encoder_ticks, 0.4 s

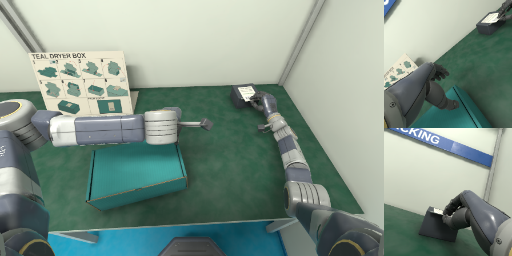R joints 27 42 -19 29 141 -42 -116, 745 -297 82, 80 38 -47, 53 -7 84, 0, tips 15 38 123, 21 51 124, 4 57 125, -13 59 122, -28 53 109. L joints 28 83 -94 113 37 -88 89, 481 54 171, 14 0 -99, -99 -3 -14, 74, tips 15 -2 125, 21 -92 126, 4 -91 125, -13 -92 122, -27 -93 107. Torso joints 538. Base. Head 0 50. Camera 110 0 634, 64 0 -77, 0 -100 0
2351,2531,1837,2375,3652,1566,727,0,15,38,123,21,51,124,4,57,125,-13,59,122,-28,53,109,2361,2993,978,3335,2468,1051,3061,74,15,-2,125,21,-92,126,4,-91,125,-13,-92,122,-27,-93,107,538,0,0,2048,2048,2621

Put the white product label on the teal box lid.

2392,2487,1803,2479,3611,1604,793,0,16,50,120,20,46,122,4,51,123,-13,56,121,-27,51,108,2361,2994,978,3337,2468,1048,3063,74,15,-2,125,22,-92,126,3,-91,125,-13,-91,122,-27,-93,108,538,0,0,2048,2046,2621
